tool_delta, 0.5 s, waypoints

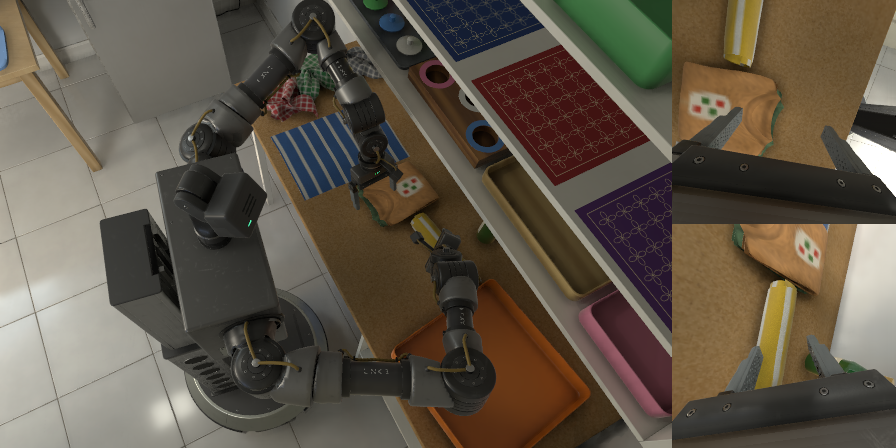R 315 1239 547, 15 77 63, 37 -63 68, 62. L 138 1203 675, 14 96 -24, -86 0 -52, 110. Base. Camera 2175, 2 90 44, 100 -2 0

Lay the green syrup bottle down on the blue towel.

R494498489489484463507 L500500500 B500500500
